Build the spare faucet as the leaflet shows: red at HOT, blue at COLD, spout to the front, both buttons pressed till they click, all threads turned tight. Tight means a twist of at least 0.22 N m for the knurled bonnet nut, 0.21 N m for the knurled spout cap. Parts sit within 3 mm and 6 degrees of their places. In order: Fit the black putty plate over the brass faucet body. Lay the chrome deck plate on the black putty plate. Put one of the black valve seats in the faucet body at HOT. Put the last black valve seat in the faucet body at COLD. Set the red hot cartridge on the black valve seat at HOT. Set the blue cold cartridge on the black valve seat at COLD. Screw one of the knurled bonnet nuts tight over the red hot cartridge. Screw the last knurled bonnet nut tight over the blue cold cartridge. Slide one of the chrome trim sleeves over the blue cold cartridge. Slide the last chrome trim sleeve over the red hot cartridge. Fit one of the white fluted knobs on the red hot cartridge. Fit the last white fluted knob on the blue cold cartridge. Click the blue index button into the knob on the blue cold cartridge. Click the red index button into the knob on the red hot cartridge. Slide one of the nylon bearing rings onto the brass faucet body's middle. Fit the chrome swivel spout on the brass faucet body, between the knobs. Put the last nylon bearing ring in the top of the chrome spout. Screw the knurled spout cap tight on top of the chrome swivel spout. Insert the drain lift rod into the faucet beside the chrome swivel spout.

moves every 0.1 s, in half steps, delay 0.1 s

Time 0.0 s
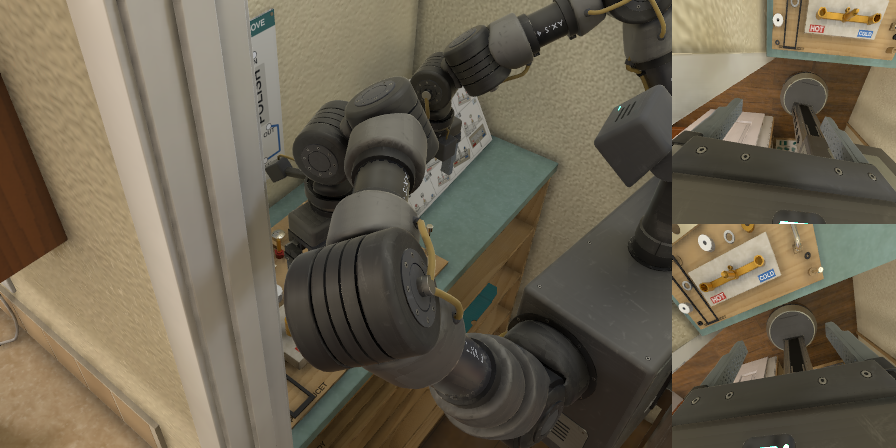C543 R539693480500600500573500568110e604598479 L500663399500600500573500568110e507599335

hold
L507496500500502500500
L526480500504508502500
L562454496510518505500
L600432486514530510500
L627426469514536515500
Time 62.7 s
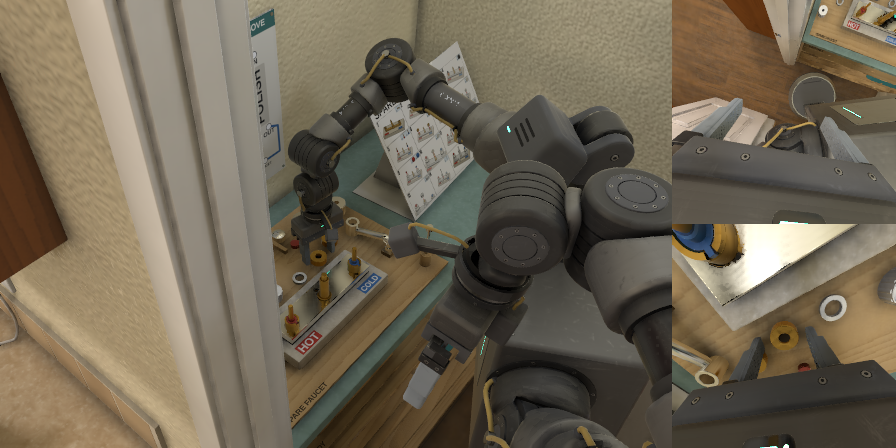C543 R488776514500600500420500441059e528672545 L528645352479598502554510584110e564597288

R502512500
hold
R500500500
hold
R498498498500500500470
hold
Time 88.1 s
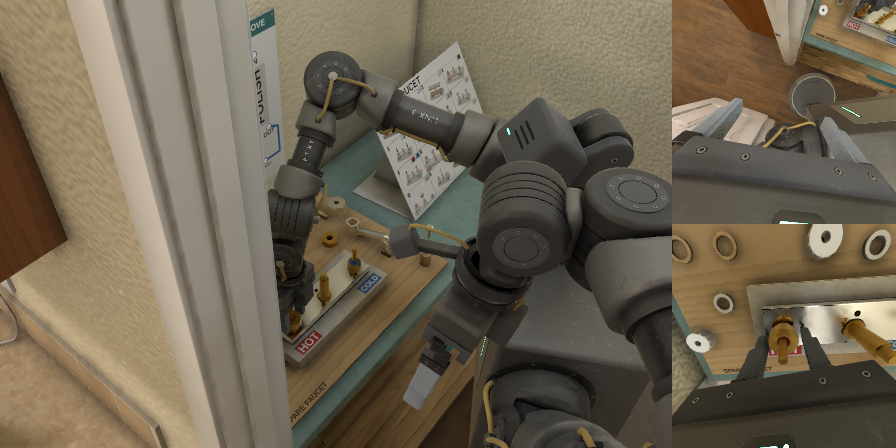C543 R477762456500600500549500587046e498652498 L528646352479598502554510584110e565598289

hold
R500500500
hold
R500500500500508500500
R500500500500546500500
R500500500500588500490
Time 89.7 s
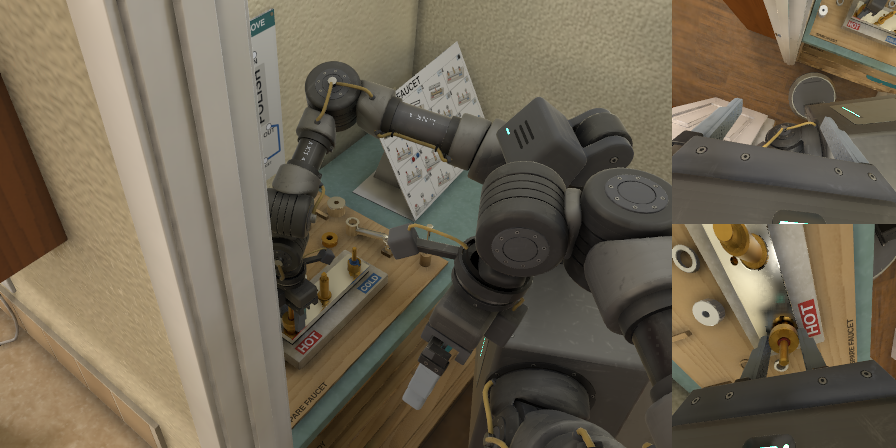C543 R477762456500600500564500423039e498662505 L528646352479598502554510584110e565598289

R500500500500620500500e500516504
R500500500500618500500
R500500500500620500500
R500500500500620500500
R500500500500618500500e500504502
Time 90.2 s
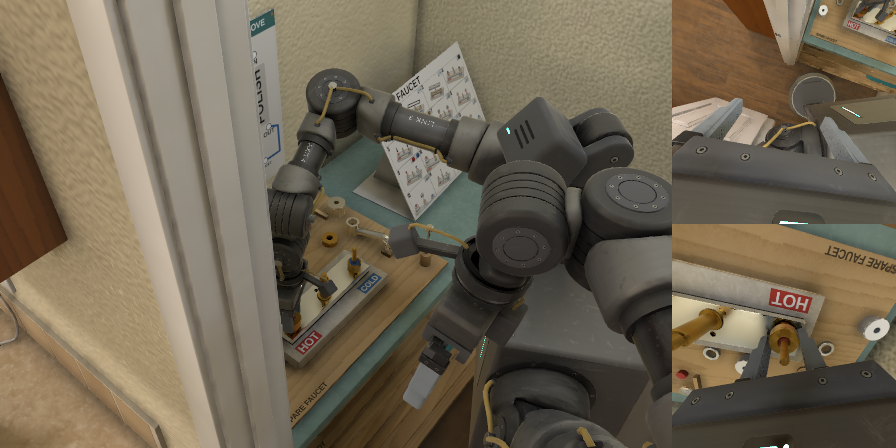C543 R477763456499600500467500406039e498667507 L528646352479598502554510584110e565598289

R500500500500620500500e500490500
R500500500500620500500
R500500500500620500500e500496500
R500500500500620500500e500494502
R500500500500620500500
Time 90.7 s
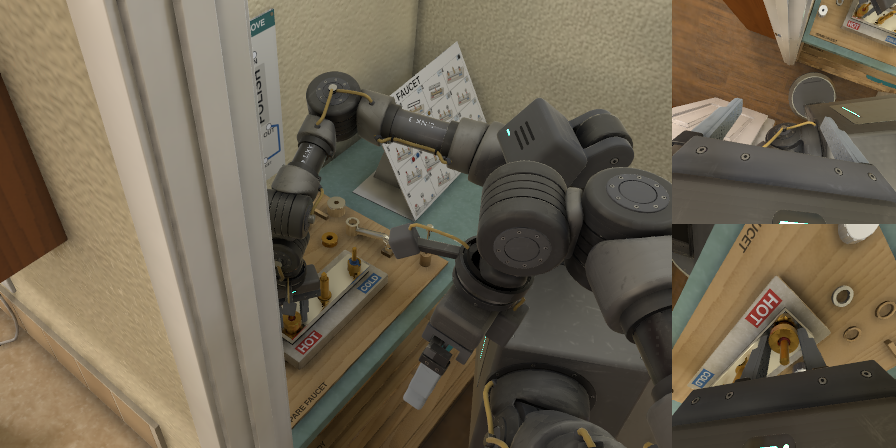C543 R477763456500600500402500479039e498668507 L528645352479598502554510583110e565598289

R500500500500620500500e500508502
R500500500500620500500e500494500
R500500500500618500500
R500500500500620500500e502506506
R500500500500620500500
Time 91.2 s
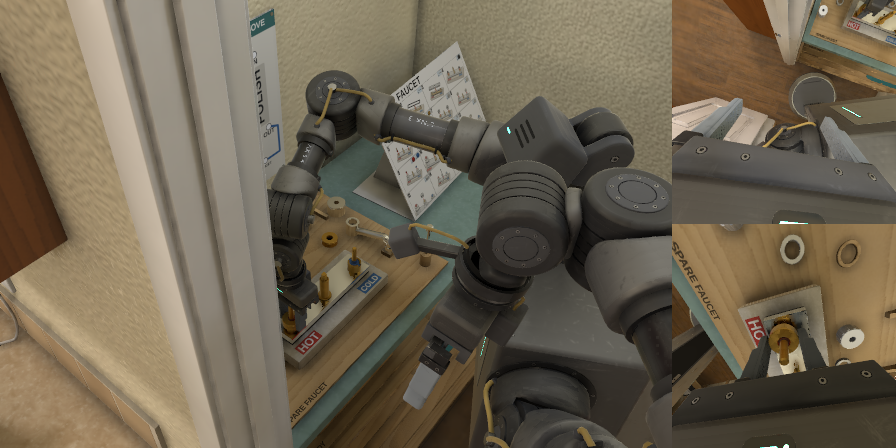C543 R477763456500600501432500573039e498668507 L528646352479598502554510584110e565598289

R500500500500612500500e500506502
R500500500500574500500
R500500500500532500500
hold
hold
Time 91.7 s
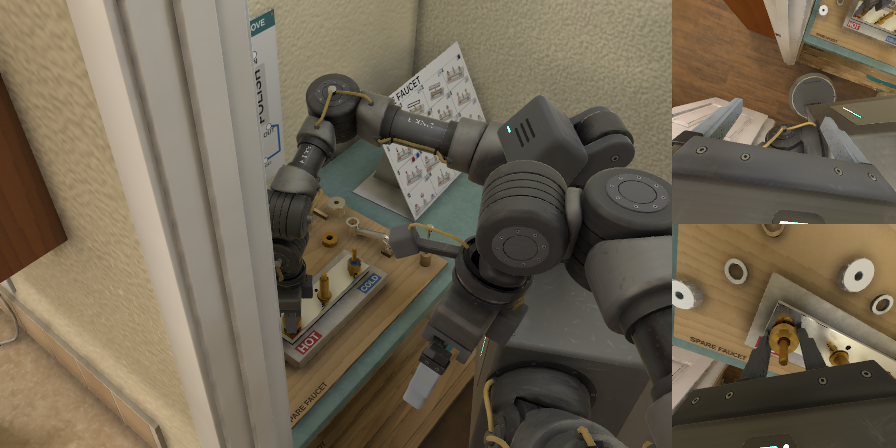C543 R477763456501600500499500600039e498670507 L528646352479598502554510584110e564597288

hold
R500500502500500500510
R500500502500500500507
hold
R500500500
R500500500500476500500
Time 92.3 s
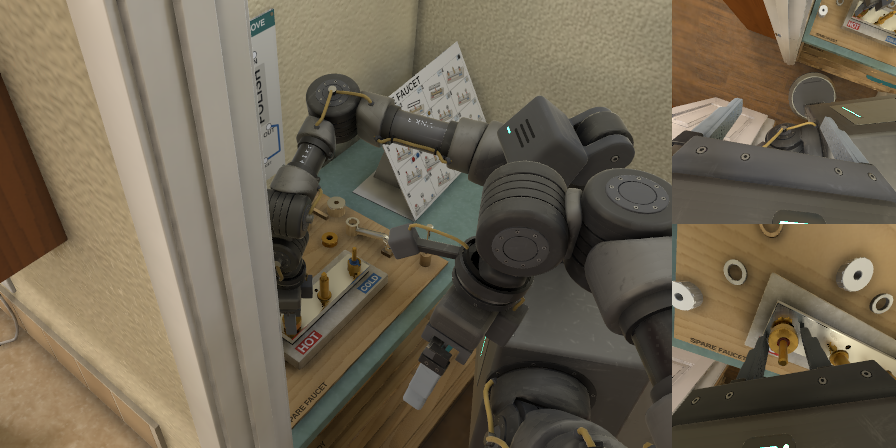C543 R477763456501600500499500600046e498670507 L528646352479598502554510584110e564597288

R500500498500432500500e498484492
R500500500500398500500
R500498500500384500500
R500498500500384500500e500478496
R500500500500384500500
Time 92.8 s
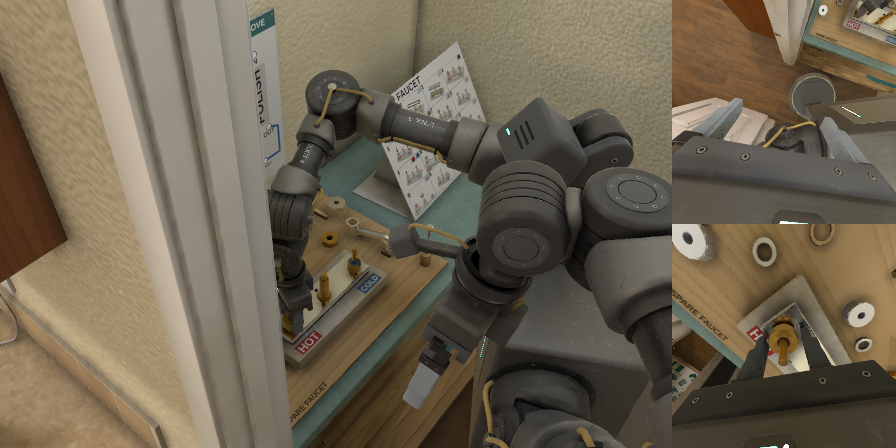C543 R477763456500600501443500582046e498667506 L528645352479598502554510583110e565598289

R500500502500384500500
R500500500500382500500e500476494
R500500500500382500500
R500500500500382500500
R502500500500382500500
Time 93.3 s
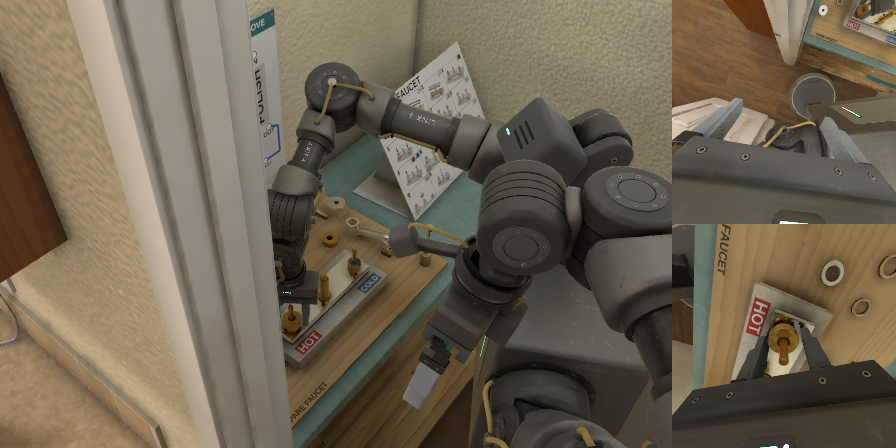C543 R477763456500600500400500497046e498661504 L528645352479598502554510584110e565598289

R500498500500382500500e500476492
R500498500500382500500
R500500498500384500500
R500500498500384500500e501478488
R500500500500382500500
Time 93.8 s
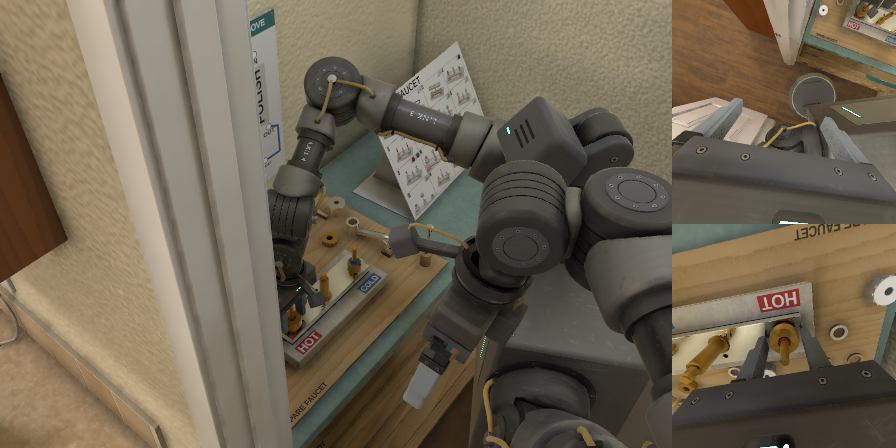C543 R477763456500600500449500414046e498657501 L528646352479598502554510584110e565598289

R500500500498382500500e502494502
R502500500498382500500
R500500502500384500500
R500500502500384500500e500500500
R500500500500384500500
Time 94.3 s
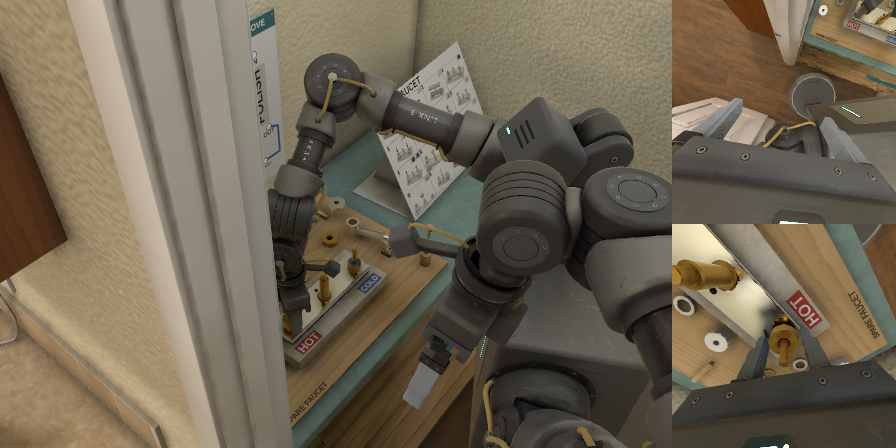C543 R477763456500600500547500412046e498654500 L528645352479598502554510584110e565598289

R502500500500384500500e500504502
R500498500500382500500e500502502
R500500500500384500500
R500500500500382500500e500502502
R500500500500382500500
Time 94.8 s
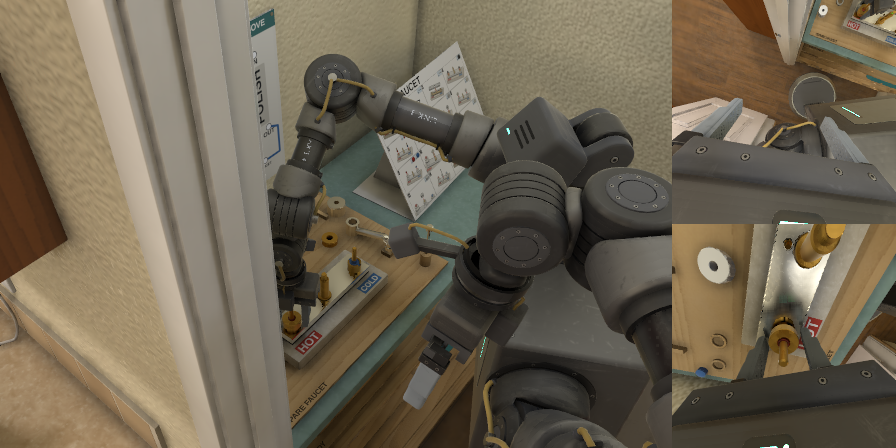C543 R477763456500600500600500492046e498655500 L528645352479598502554510584110e565598289

R500500500500408500500
R500500500500450500500
hold
hold
R500500500500500500487
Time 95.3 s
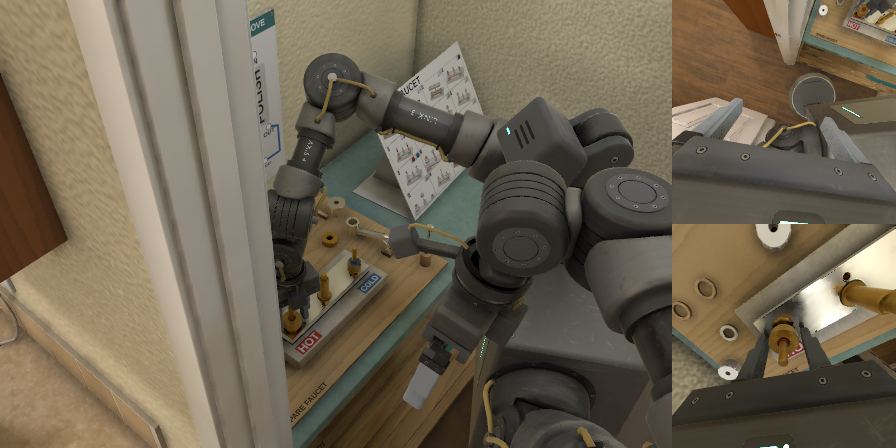C543 R477763456500600500585500552046e498654499 L528646352479598502554510584110e565598289

hold
hold
hold
hold
hold
R500498500500524500500
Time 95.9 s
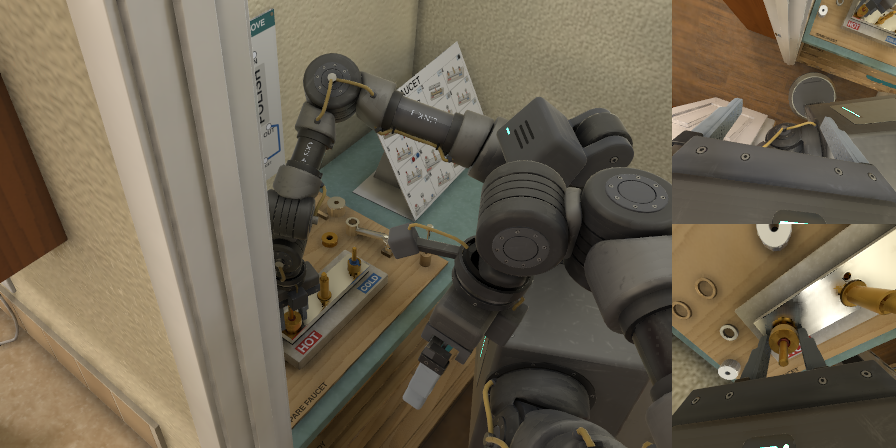C543 R477763456500600500585500552039e498654499 L528646352479598502554510584110e565598289

R500498500500566500490
R500498500500602500500
R500498500500614500500
R500498500500616500500
R500498500500616500500
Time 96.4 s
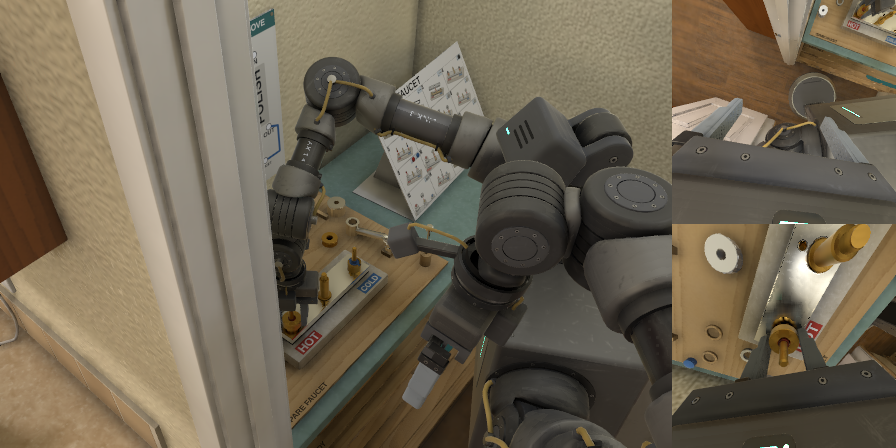C543 R477763456500600500599500487039e498657502 L528645352479598502554510584110e565598289

R500498500500616500500
R500498500500616500500e501516512
R500498500500616500500
R500498500500614500500
R500498500500616502500
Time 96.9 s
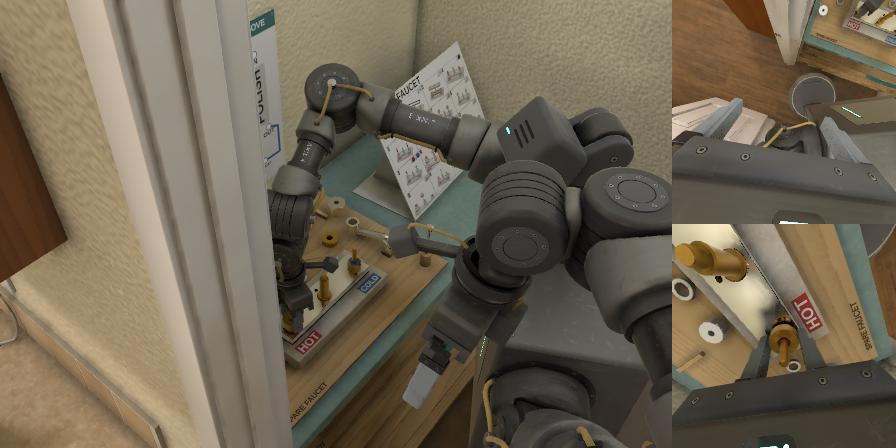C543 R477763456500600500542500409039e498663505 L528645352479598502554510584110e565598289

R500498500500616502500e502516508
R500498500500616500500
R500498500500616500500
R500498500500616500500
R500500500500616500500e500496500
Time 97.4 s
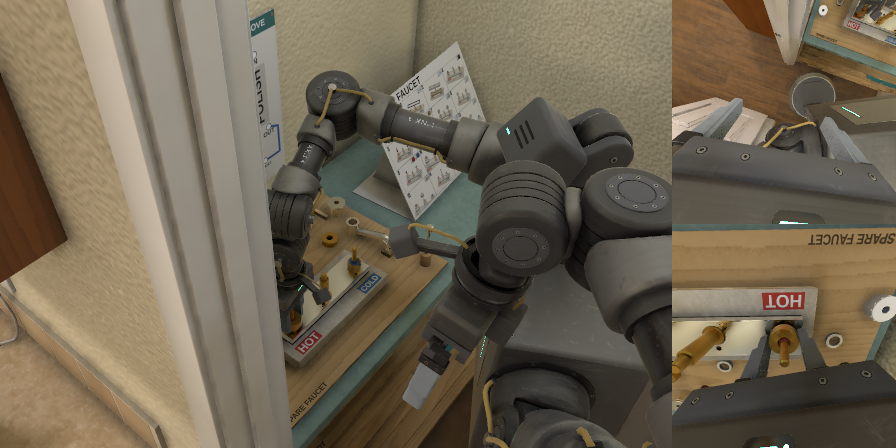C543 R477763456500600500447500415039e498668507 L528645352479598502554510584110e565598289

R500500500500614500500e498488494
R500500502500614500500
R500500502500606500500e502508506
R500498500500594500500e500492498
R500498502500582500500
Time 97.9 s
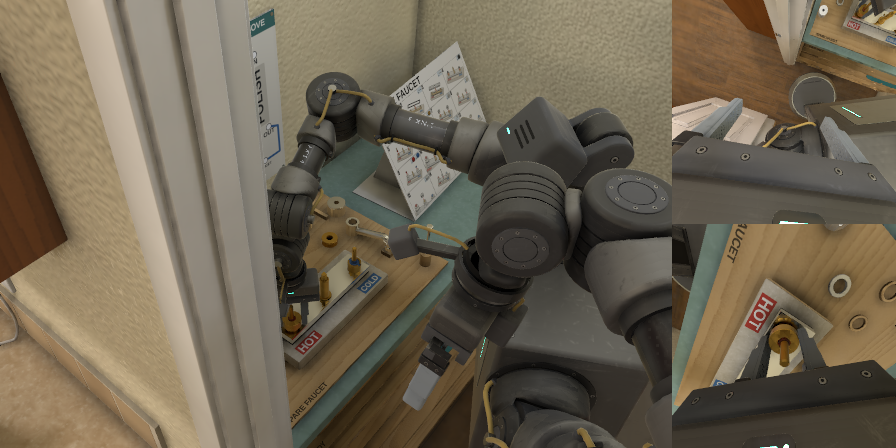C543 R477763456500600500400500495039e498669507 L528646352479598502554510584110e565598289

R500498500500576500500e500498500
R500498502500576500500
R500498500500578500500e500504500
R500500500500560500500e500496500
R500500500500532500500
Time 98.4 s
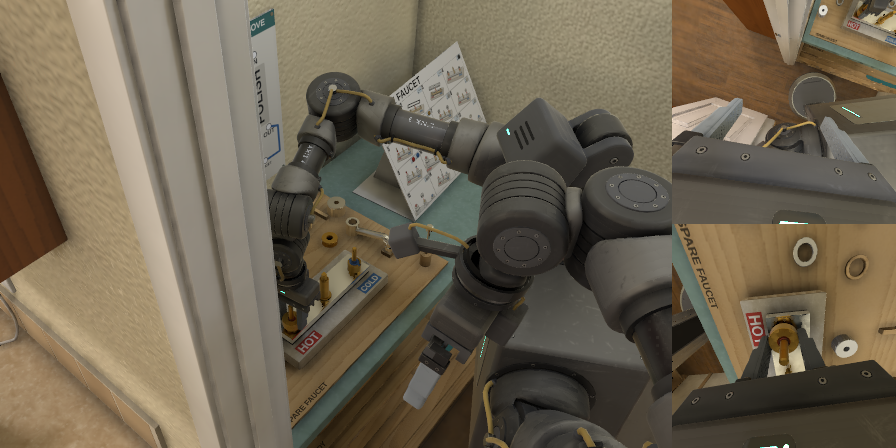C543 R477763456500600500418500557037e499669507 L528645352479598502554510584110e565598289

R500500500500512500500
hold
hold
R500500500500502500513
hold
hold
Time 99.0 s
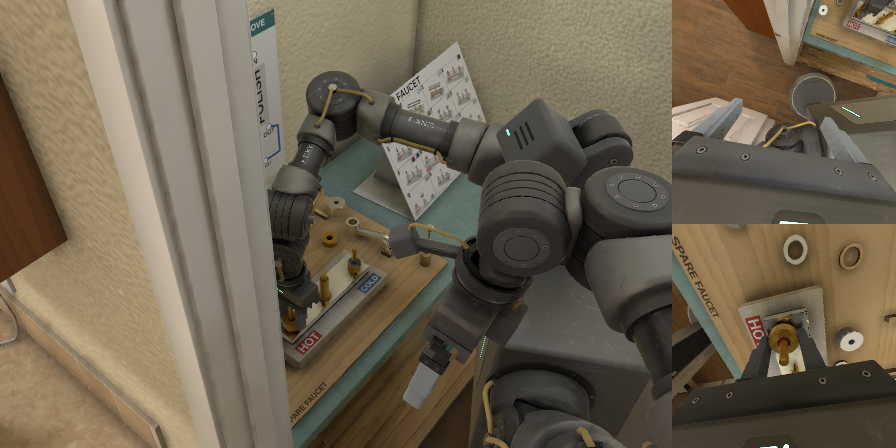C543 R477763456500600500422500563038e498668507 L528645352479598502554510584110e565598289

hold
hold
hold
R500480502500498500500
R499460510500490500503
R500454540500468500500
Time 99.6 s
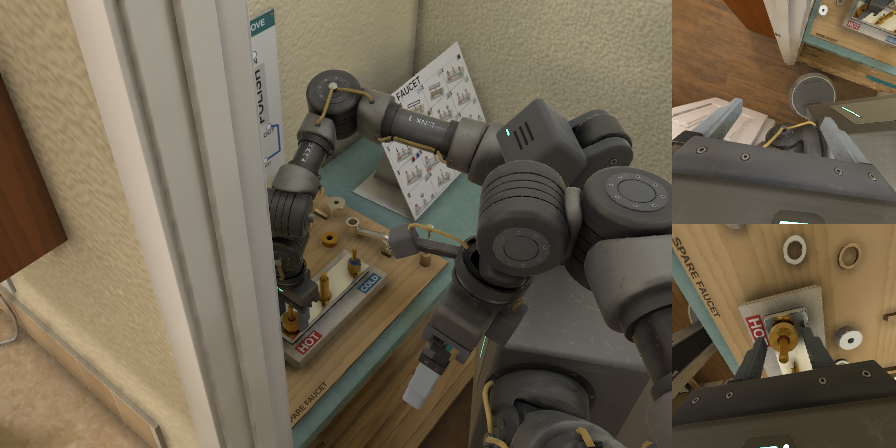C543 R477761457500600500422500563051e499667507 L528646352479598502554510584110e565598289

R502462570500448500504
R501476588500432500500
R495486590500426500500e539472558
R492496586500422500500e535478550
R490498580500422500500
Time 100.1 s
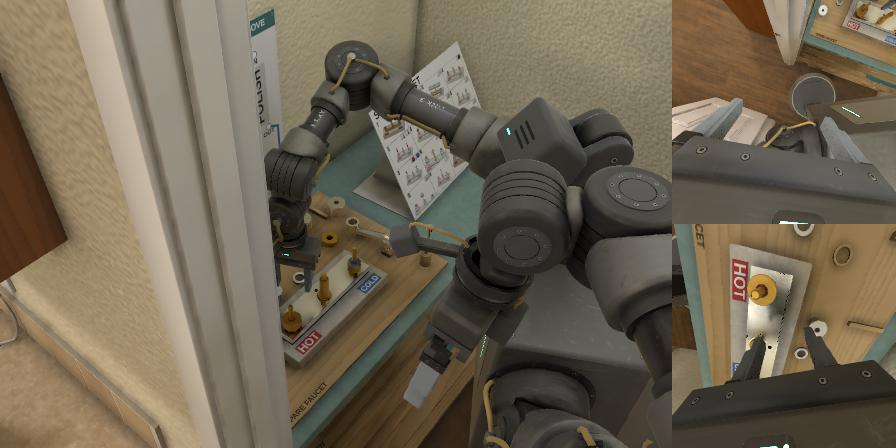C543 R477754475500600500401500517055e506660519 L528645353479598502554510584110e565598289

R494500574500422500500
R498502570500422500503
R502504570500422500500
R506506568500422500500e530490532
R513506565500422502500e532490532
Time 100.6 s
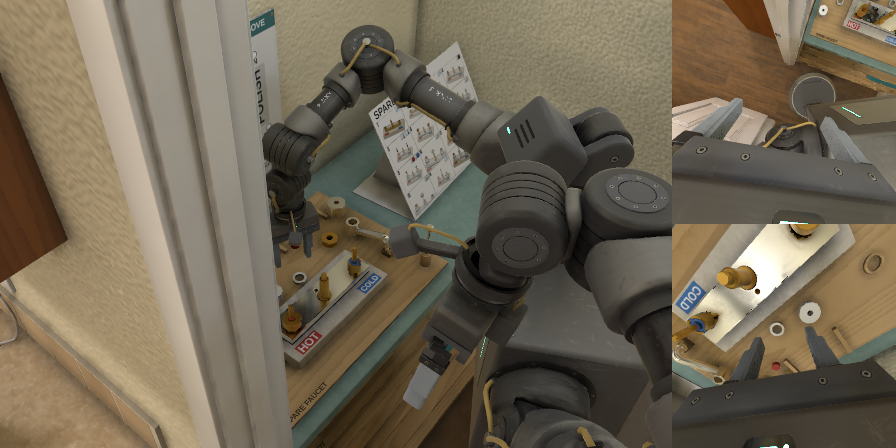C543 R476754493500600499412500452058e514657530 L528646352479598502554510584110e564598289

R519508561500422502500
R527508559500422500500e540512542
R531512560502422500500
R537516560500422500500e548522547
R541518564500420500500e552522547
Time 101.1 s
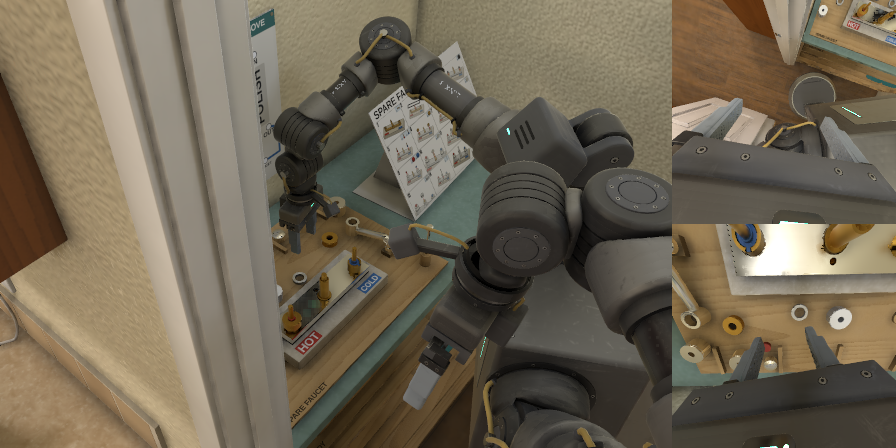C543 R482757508500600500462500408058e524658539 L528645352479598502554510583110e565598289

R545522564500422500500
R545526566500424500500e556526543
R541534562500430500500e552534539
R535542558500438500500e548536535
R524544541500452500500e527536519
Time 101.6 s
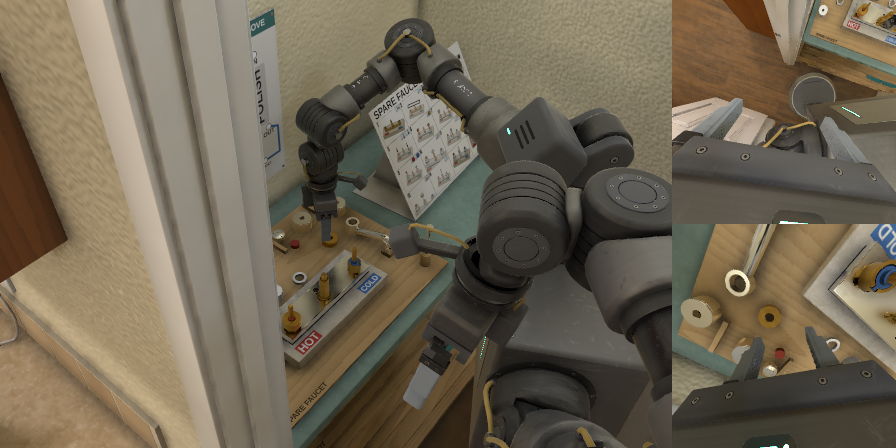C543 R492763524500600500525499403058e537664550 L528645352479598502554510584110e565598289

R513540525500468500500e517538513
R504524508500484500500e504524504
R500510502
hold
hold
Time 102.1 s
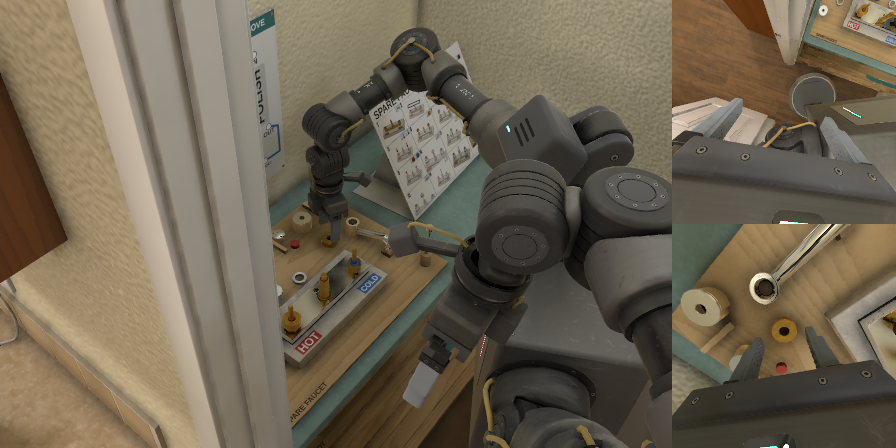C543 R494770529501600499543499410058e541670553 L528645352479598502554510584110e564597289

hold
R500510500
R500522500502500502500
R500530500
R500530500
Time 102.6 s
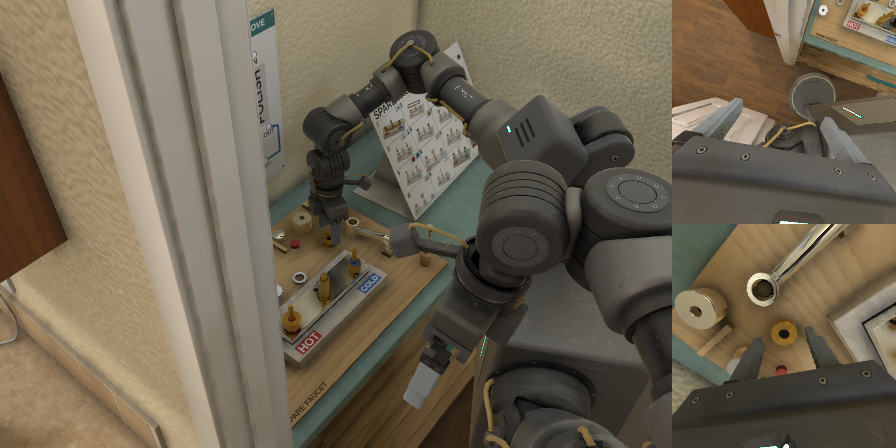C543 R494773529500600500543500410058e541672553 L528645352479598502554510584110e564597288

R500526500
R500520500
hold
R500504500
hold
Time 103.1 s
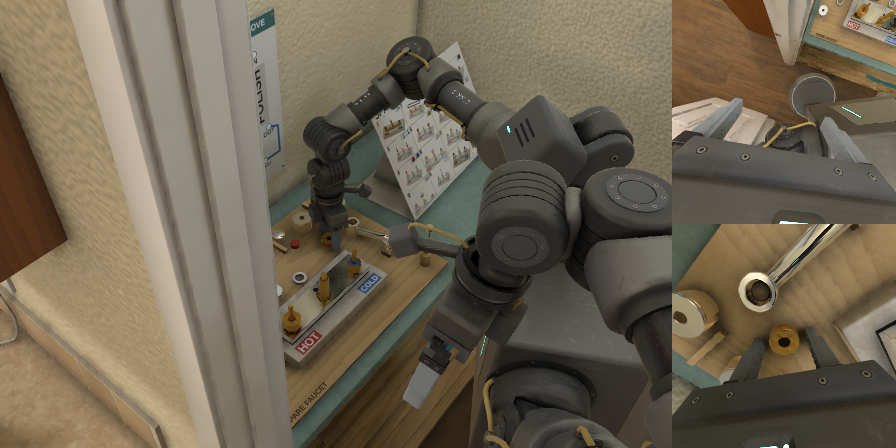C543 R494778529500600500543500410058e540675552 L528645352479598502554510584110e564597288

R502500500500500500471
hold
hold
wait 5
R500482500
R502462498
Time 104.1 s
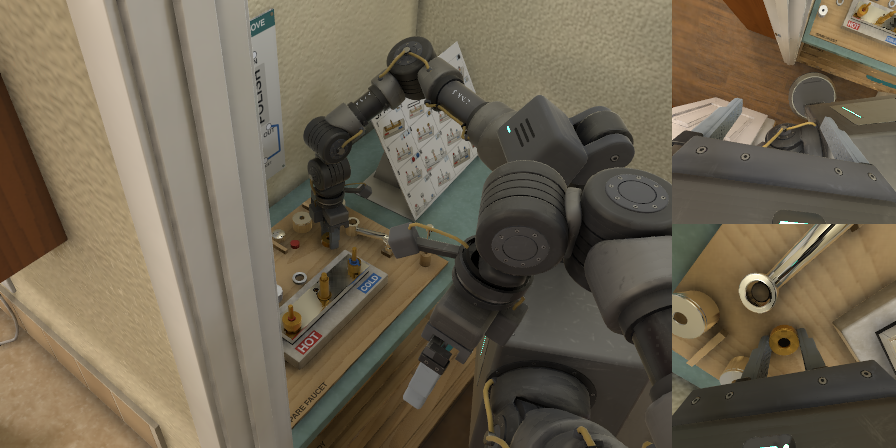C543 R495778529500600500543500410037e540675553 L528645352479598502554510584110e564597288

R502436492
R507420484
R514410471
R520408457e510448499
R527416439e500448492
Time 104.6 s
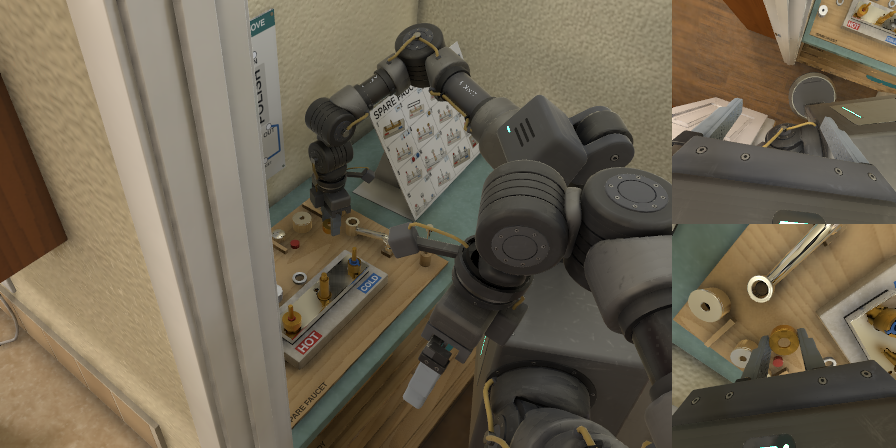C543 R496763526499600500543501410037e543667554 L528645352479598502554510584110e564597288

R532428428
R536444418e481454481
R536460414e469452472
R536478418e464458468
R532494428e461476470
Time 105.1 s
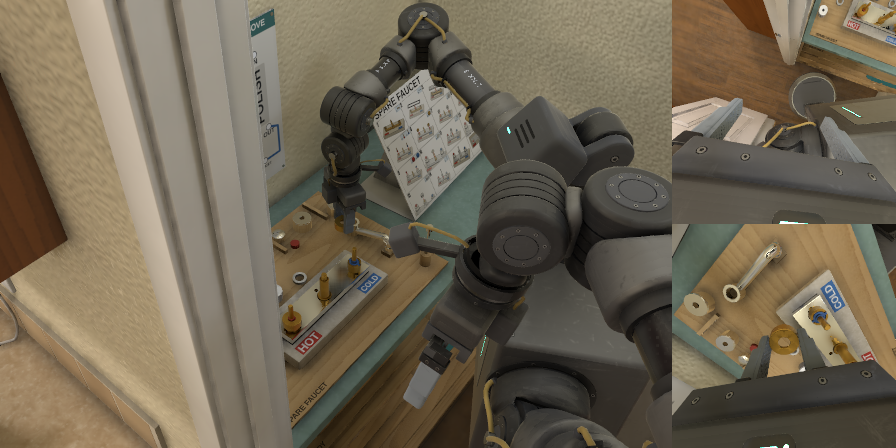C543 R503746508499600501543501410038e541655550 L528645352479598502554510584110e565598289

R525508445e465496476
R516516465
R509514484
R502506494
hold
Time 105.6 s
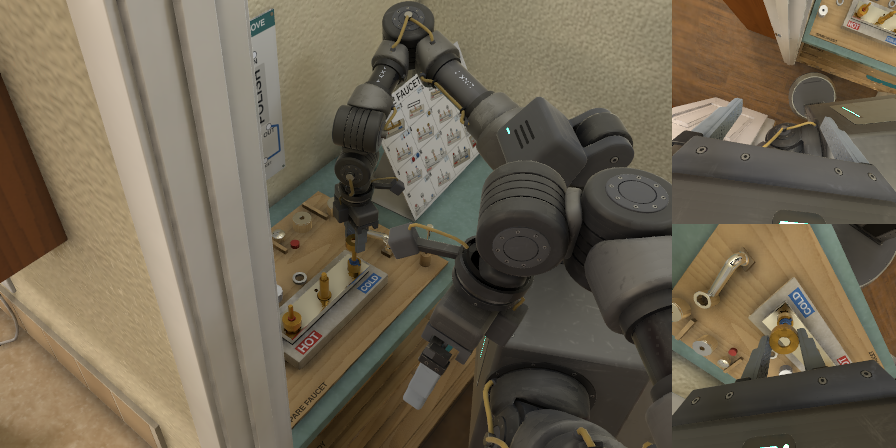C543 R509747496500600500543501410037e534653545 L528645352479598502554510584110e565598289

hold
hold
R500502500
R502506500
R502510500
R502512500
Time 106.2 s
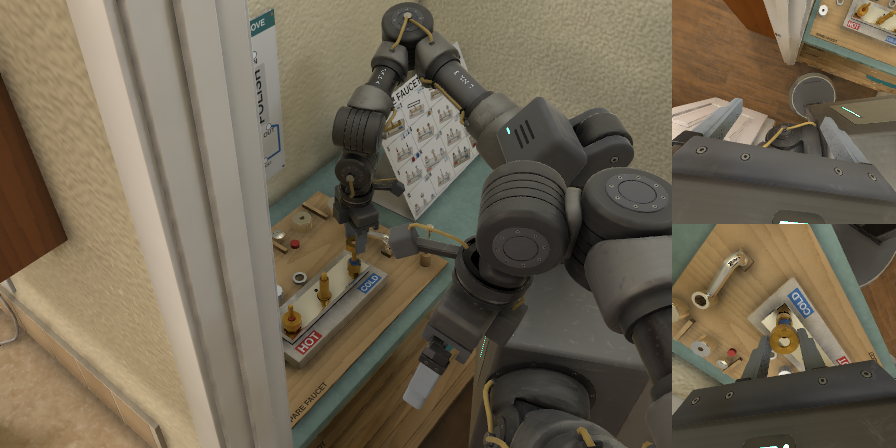C543 R509748496500600500543500410037e533654545 L528646352479598502554510584110e565598289

R500512500
R500512500
R500512500
R500512500
R500512500
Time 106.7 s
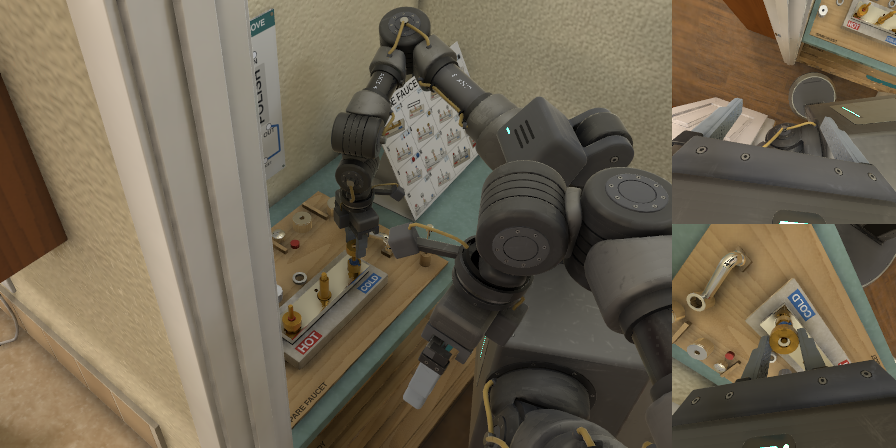C543 R509751496500600500543500410037e532656546 L528645352479598502554510584110e565598289

R500512500
R500512500
R500512500
R500512500
R502512500
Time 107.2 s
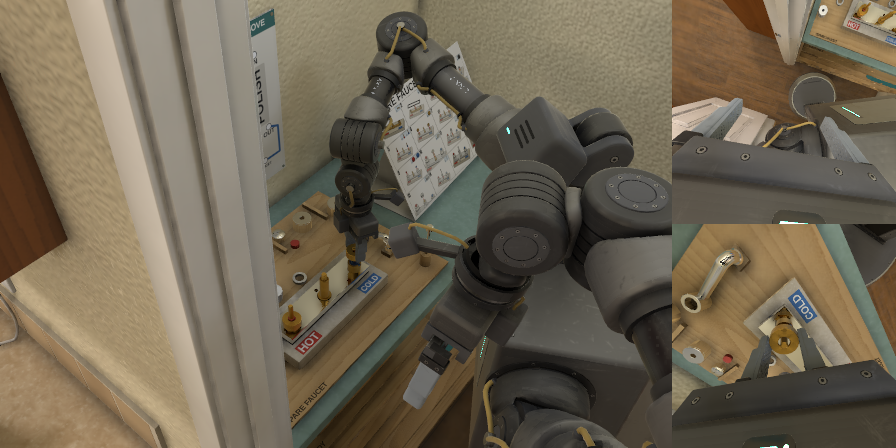C543 R509754496500600500543500410037e532659545 L528645352479598502554510584110e565598289

R502510500
R500512500
R500512500
R500512500
R500510500
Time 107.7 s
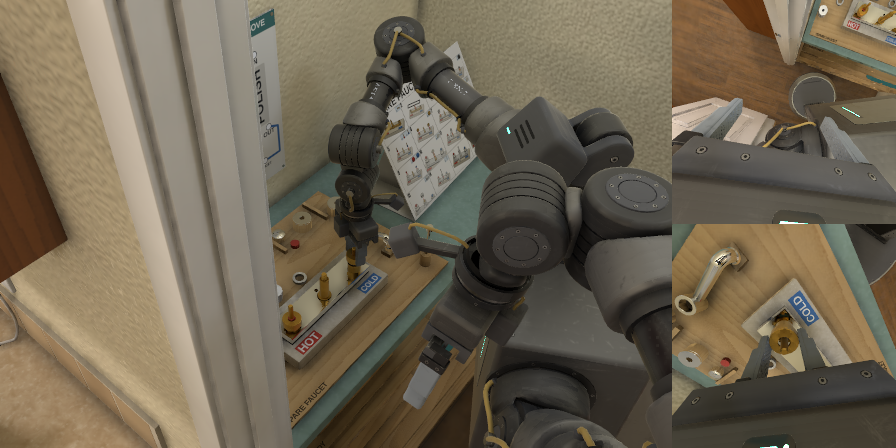C543 R509758496500600500543500410037e531661545 L528645352479598502554510584110e565598289

R500508500
R500506500
R500506500
R500506500
R500508500
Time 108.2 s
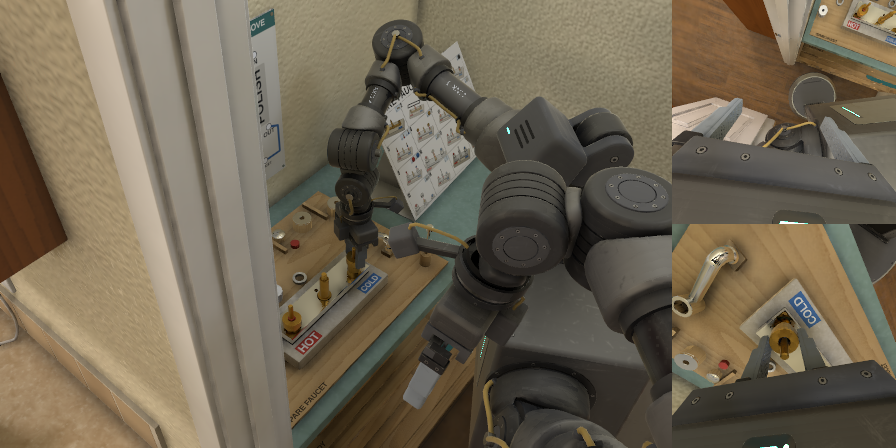C543 R509760496500600500543500410037e530663545 L528645352479598502554510584110e565598289

R502508500
R502510500
R502508500
R502506500
R502498500
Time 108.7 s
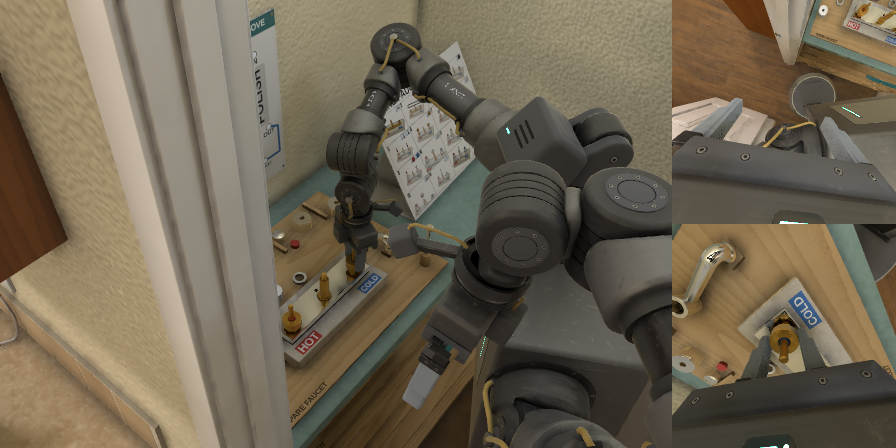C543 R509761496499600500543500410038e530664545 L528645352479598502554510584110e565598289

hold
hold
hold
hold
hold
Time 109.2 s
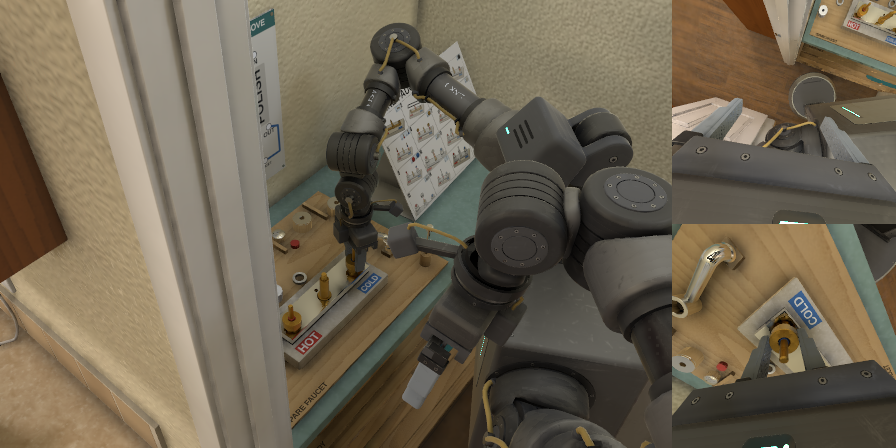C543 R509761496500600500543500410037e530664545 L528646352479598502554510584110e565598289

R502500500500546500500
R502500500500590500500
R502500500500616500500e498498498
R502500502500618500500
R502500502500618500500
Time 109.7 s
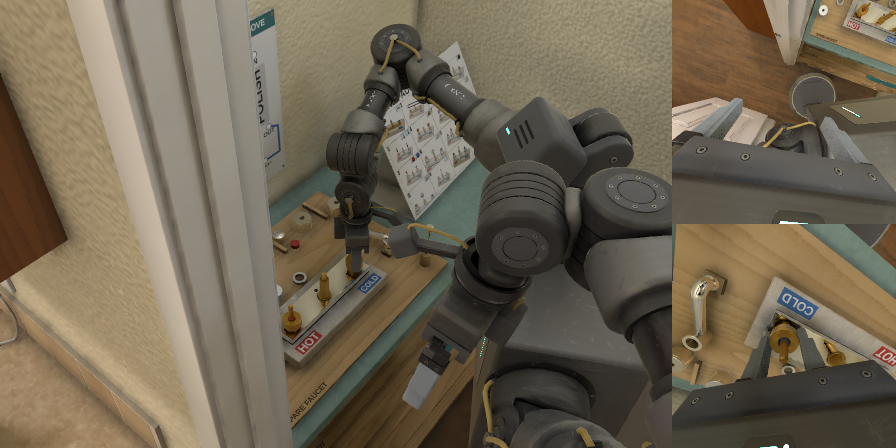C543 R509761496500600500496500400037e530664545 L528646352479598502554510584110e565598289

R502500502500620500500
R502500502500620500500e500500500
R504500502500618500500
R504500502500618500500
R504500502500620500500e502498502
